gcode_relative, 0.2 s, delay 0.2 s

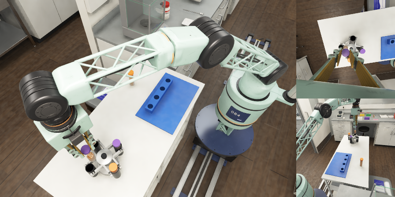R 884 -500 273, -1 0 -100, -95 30 1, 32. Base. Camera 992 -169 982, -48 -28 -83, -51 86 0

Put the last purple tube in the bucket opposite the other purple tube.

G91 G1 X4.7 Y-0.4 Z-4.3 A0.0 B0.0 C0.0 S22.1
